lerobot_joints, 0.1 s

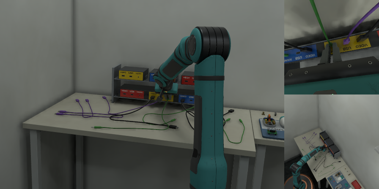R joints -25 5 112 -49 25 64, 781 249 71, 75 -1 -66, 2 100 0, 8. Camera -1082 1 565, 95 20 -25, 21 -98 4
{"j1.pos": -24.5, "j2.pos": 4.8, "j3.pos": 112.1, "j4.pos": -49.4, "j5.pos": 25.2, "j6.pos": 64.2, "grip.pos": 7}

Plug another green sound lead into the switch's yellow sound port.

{"j1.pos": -24.1, "j2.pos": 5.7, "j3.pos": 111.2, "j4.pos": -50.3, "j5.pos": 24.5, "j6.pos": 64.7, "grip.pos": 0}
